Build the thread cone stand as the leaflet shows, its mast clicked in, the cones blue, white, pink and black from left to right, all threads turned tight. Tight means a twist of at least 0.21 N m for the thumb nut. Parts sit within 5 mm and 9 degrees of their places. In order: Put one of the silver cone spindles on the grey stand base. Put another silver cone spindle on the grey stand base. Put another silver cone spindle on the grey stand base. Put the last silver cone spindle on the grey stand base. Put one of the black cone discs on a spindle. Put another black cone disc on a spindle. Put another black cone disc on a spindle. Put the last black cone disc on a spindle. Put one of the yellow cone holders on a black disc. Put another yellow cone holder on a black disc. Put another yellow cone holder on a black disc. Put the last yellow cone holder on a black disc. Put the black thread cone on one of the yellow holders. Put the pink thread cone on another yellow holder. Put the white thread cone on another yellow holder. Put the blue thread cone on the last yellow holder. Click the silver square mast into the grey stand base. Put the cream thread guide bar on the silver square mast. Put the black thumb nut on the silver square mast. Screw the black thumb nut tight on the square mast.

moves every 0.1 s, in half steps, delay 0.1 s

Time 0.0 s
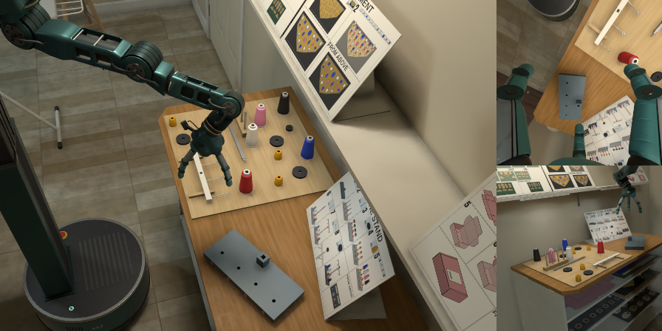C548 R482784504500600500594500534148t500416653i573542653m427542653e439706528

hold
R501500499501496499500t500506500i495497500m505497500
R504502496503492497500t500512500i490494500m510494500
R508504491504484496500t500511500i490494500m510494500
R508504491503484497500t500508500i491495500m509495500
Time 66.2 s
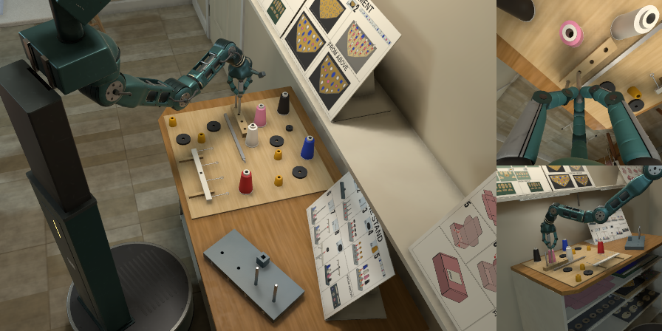C548 R505821641500600500418500443003t500490651i509505652m492505652e451776580

hold
hold
R508488486501504499500
R517474469503510497500
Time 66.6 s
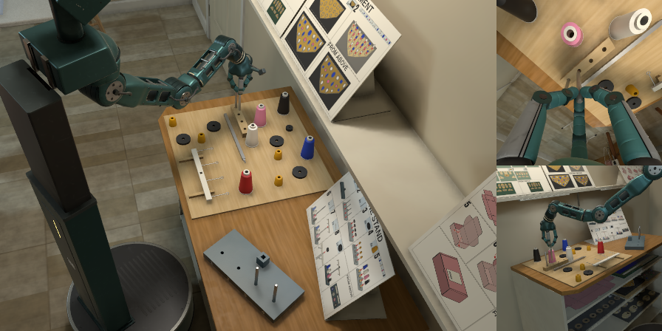C548 R505819641500600500418500443003t500490651i509505652m492505652e451775580

R528456449501516496500
R535444433503522494500
R534438419504524496500
R527438412504526496500
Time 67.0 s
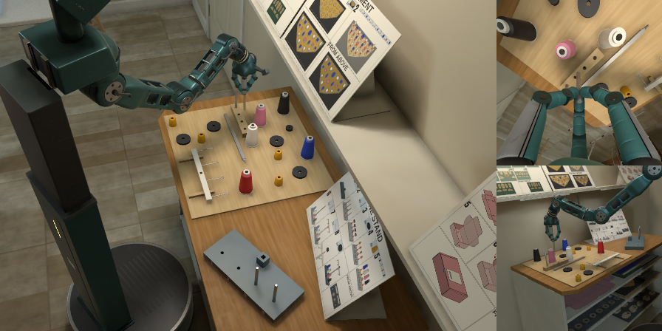C548 R511809629504600502411504454003t500490651i509505652m492505652e453779574

R522438409504528496500
R516442406504528496500
R514452402504530496500
R519462398504532499500
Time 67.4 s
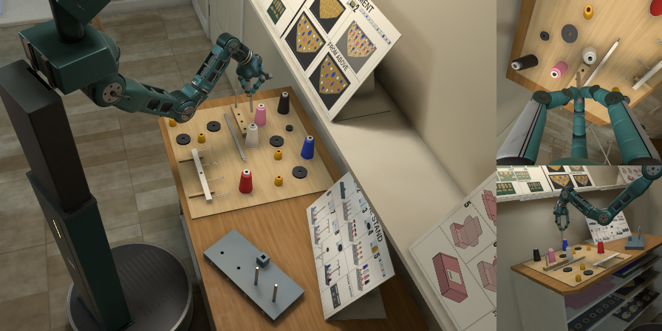C548 R515798613507600505405509470003t500490651i509505652m492505652e455782569

R530484395503534503500
R543504396500536506500
R544516398499536507500
R543518399499536504500
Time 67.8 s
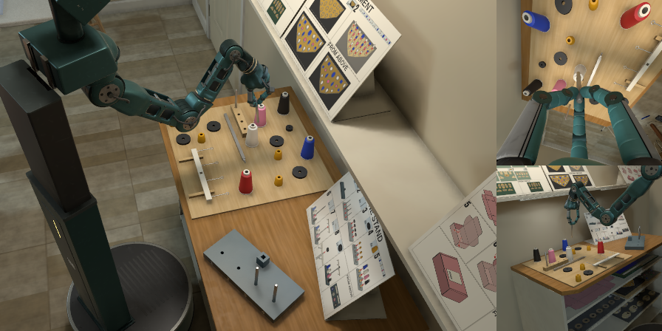C548 R523795589508600506400508497003t500490651i509505652m492505652e461784558

R537518396499536504500
R533518395499536504500
R527518395500536503500t500496503i502501502m498501502
R516512432500524503500t500499503i499500502m501500502
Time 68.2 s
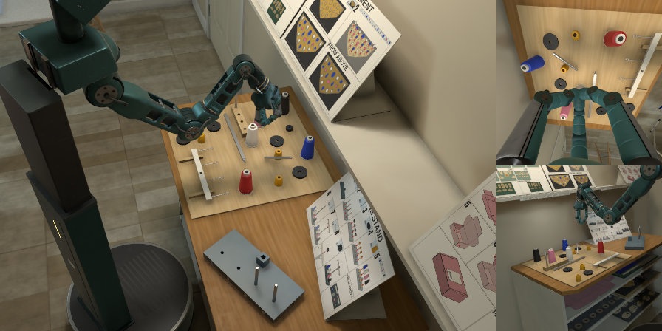C548 R530798567506600504403505523000t500493650i506503650m495503650e464785548

hold
Rt500504500i496498500m503498500
Rt500505497i493496496m507496496
Rt500505498i494496497
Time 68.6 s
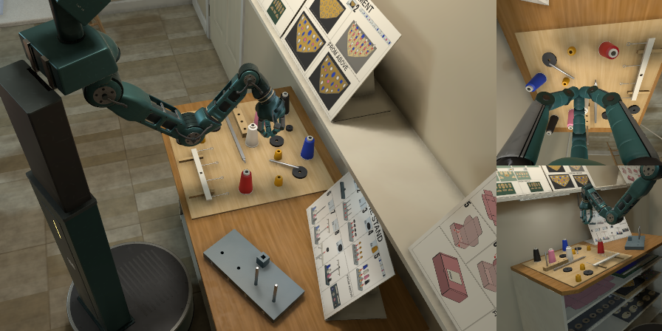C548 R531799561505600504405503530000t500491653i507504653m493504654e465785547

Rm507496497
hold
hold
Rt500498500i500500499m500500499
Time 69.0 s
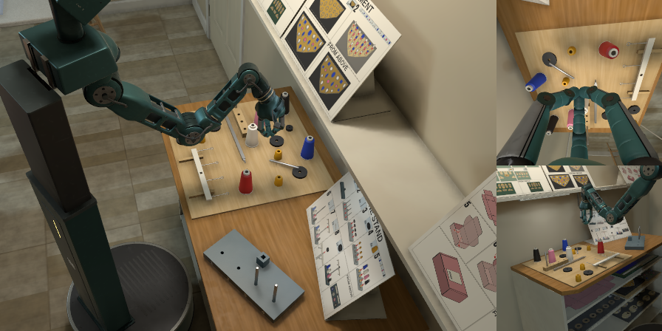C548 R531799561505600503405504530000t500492653i507504653m494504654e465785547

Rt500481505i518510505m480511505
Rt500450506i543525505m460523506
Rt500436500i559534499m447531501
Rt500449494m452528494
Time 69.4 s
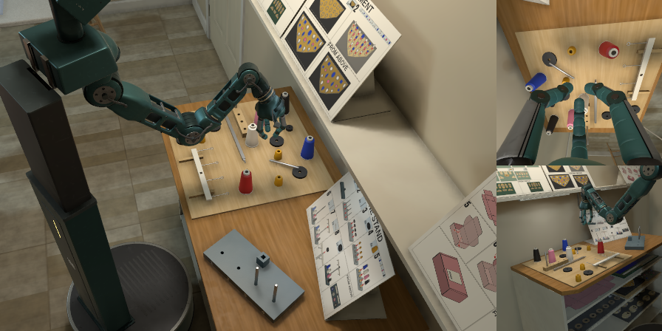C548 R531799561505600503405504530042t500469659i525514658m476514659e465785547

Ri528516493
Rt500489497
Rt500497499
Rt500498499m498501499
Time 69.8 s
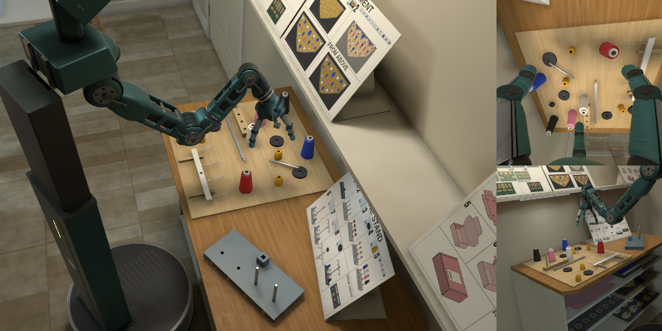C548 R531799561505600503405504530148t500418653i571541653m429541654e465785547

hold
hold
B506500500
B516500500
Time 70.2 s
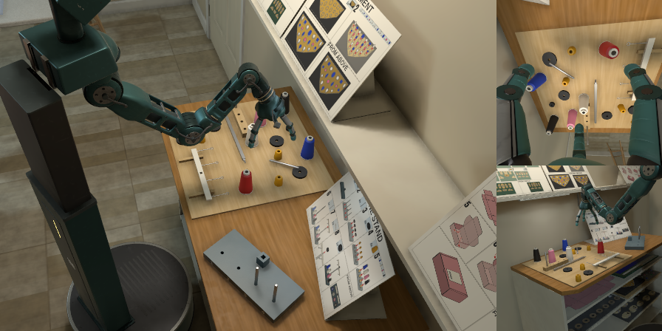C548 R531799561505600503405504530148t500416652i573542653m427542653e465785547

B525500500
B523500500
B513500500
hold
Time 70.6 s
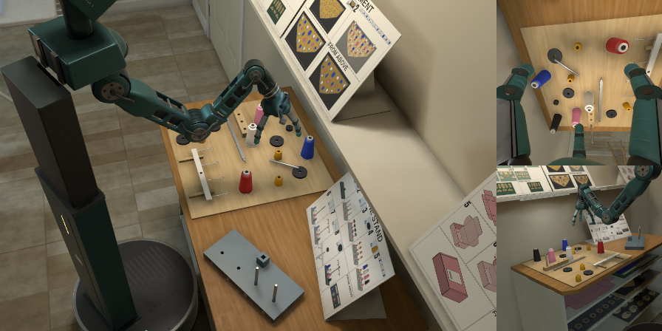C548 R538800568505600503405503530148t500416652i573542653m427542653e471785553

hold
hold
hold
hold
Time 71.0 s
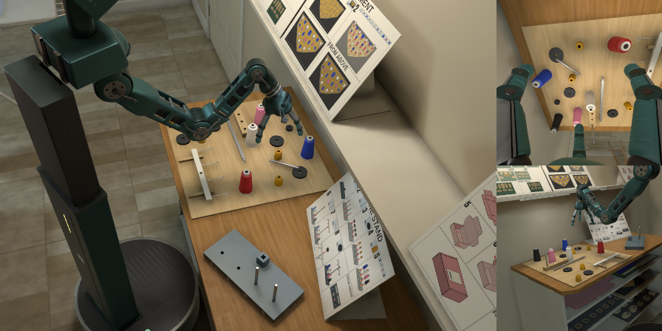C548 R537799566505600504405504530148t500416652i573542653m427542653e471785553

hold
hold
hold
hold
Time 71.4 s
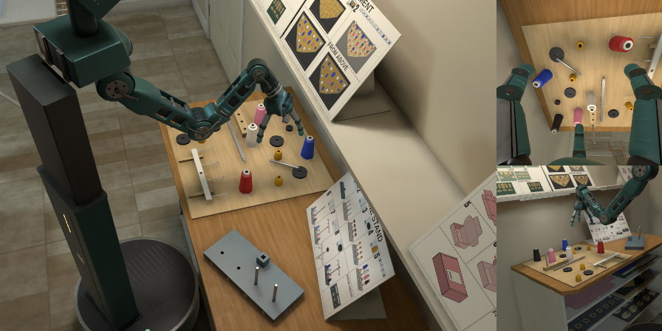C548 R538800568505600503405504530148t500416652i573542653m427542653e471785553

Rt500501500i499500500
R499504507503506500500t500507500i495497500m505497500
R493508510508512500500t500512500i490494500m510494500
R487512513514520497500t500511500i491495500m509495500
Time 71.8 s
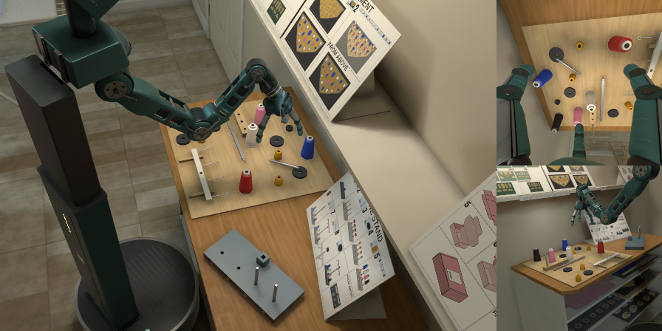C548 R537800568505600505405503532143t500421652i569540653m431540653e470786553

R483514517518528496500t500508500i491495499m509495499
R483514520521532495500t500506500i491495499m509495499
R483514520523532497500t500505500i491495500m509495500
R485514519521532495500t500505500i489494500m511494500
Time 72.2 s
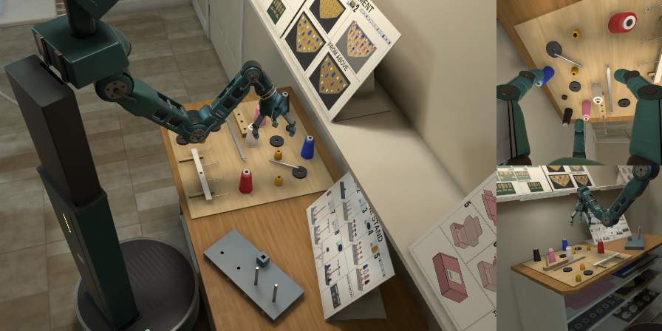C548 R535802571510598515412501548118t500432653i558533652m442533652e467788553

R487512516520532497500t500507500i489494500m511494500
R487510513521532495500t500508500i490494500m510494500
R487510513521532495500t500508500i490494499m510494499
R489510511520532494500t500508500i490494495m510494495
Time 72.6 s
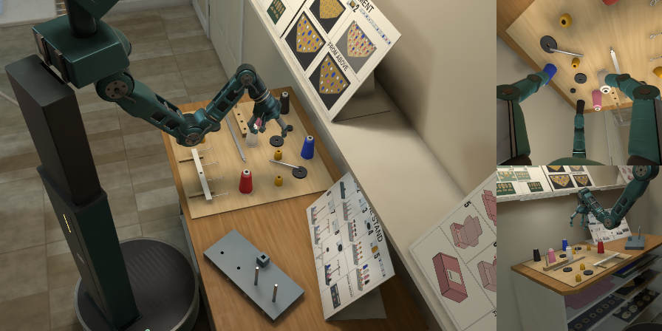C548 R532804575517595527426495567093t500440653i545526652m455526652e463792552

R492508509520534494500t500508500i490494491m510494491
R494506509520534494500t500508500i489494486m511494486
R500504511523532494500t500511495i490494489m510494489
R513500515525528494500t500512492i490494494m509495494
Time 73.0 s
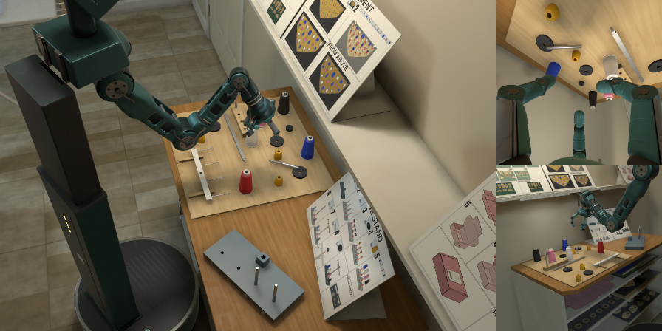C548 R531806578531588536446485583061t500452652i529517640m471517640e457796551

R524498518525526494500t500511489i491495498m509495498
R531494519528526494500t500512488i495497499m505497499
R533494521528526494500t500510492i496498500m504498500
R534492519528526494500t500508496
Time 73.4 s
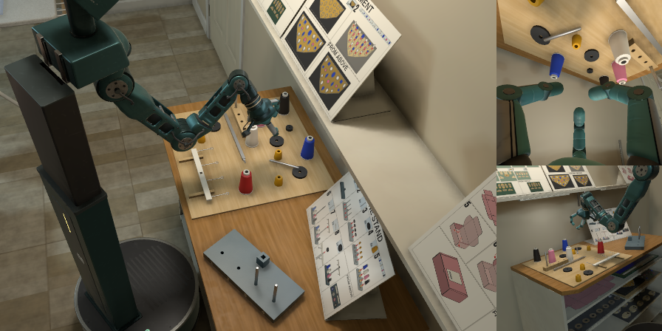C548 R536805582543578545462470588036t500469638i520512636m479512636e458796551

R534492517530526495500t500506499m502499500
R534492514530526495500t500505500
R533492512528526497500t500505500
R533490512528526497500t500503499i497499498m502499498
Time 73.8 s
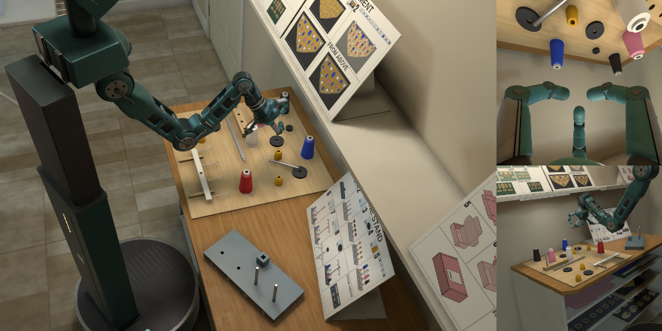C548 R544803585554567551477453585028t500476636i519511637m481511637e459795551

R531492511530526498500t500501500i500500499m501500500
R530494507528528500500
R530494504528528500500i501501501m499500501
R530492501528528500500
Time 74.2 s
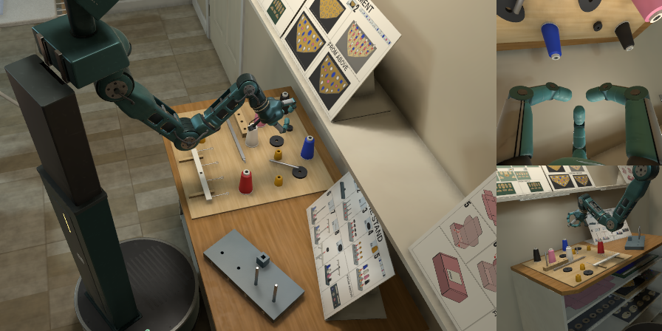C548 R550802587564557552491438578025t500479636i518510636m482510636e460794550

R528494500528528500500
R527496498527528501500
R525496497527526501500
R525496494527528501500
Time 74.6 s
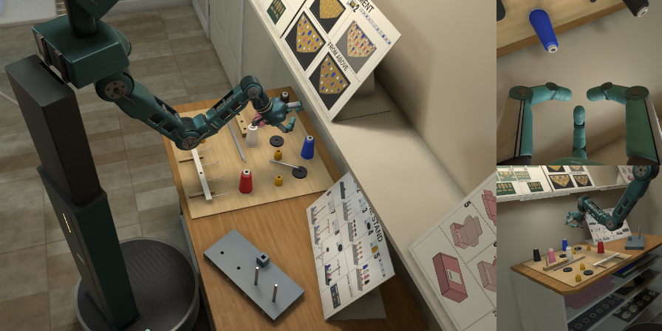C548 R556800587574547549506424565026t500478636i519511636m482510636e461794550

R524498493528528502500
R523500491527528504500
R521502490527528504500
R521502490526528505500
